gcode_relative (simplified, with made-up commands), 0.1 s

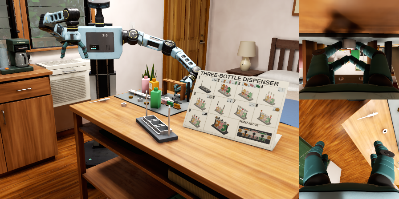R 555 -126 308, 0 0 -100, 0 100 0, 112, tips 19 -66 131, 19 66 131, -19 66 131, -19 -66 131. L 459 495 37, 49 -71 -50, 83 56 0, 24, tips 19 20 130, 19 -21 131, -19 -5 125, -19 5 125. Base. Camera 2141 81 548, -94 13 -31, 13 99 1

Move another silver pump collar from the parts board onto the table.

T2 G91 G1 X0.0 Y0.0 Z0.0 A0.0 B0.0 C0.0 S9.8
T2 M100 (thumb) 0.0 1.0 1.0
T2 M100 (index) 0.0 -1.0 1.0
T2 M100 (middle) 0.0 -1.0 0.0
